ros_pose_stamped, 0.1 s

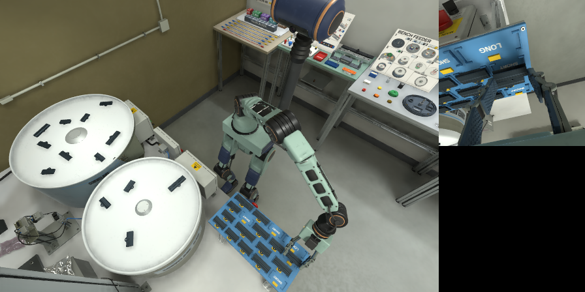R 370 563 26, 50 1 -87, 0 100 1, 62. Base. Camera 657 446 1011, -40 -41 -82, -70 72 -3
pose: {position: {x: 0.3697, y: 0.5629, z: 0.0255}, orientation: {x: -0.001, y: 0.966, z: 0.003, w: 0.259}}
gripper: {position: 0.0622}
base: {forward: 0.0000, left: 0.0000, turn_left: 0.000}

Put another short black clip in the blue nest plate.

pose: {position: {x: 0.3711, y: 0.5629, z: 0.0215}, orientation: {x: -0.001, y: 0.966, z: 0.003, w: 0.259}}
gripper: {position: 0.0565}
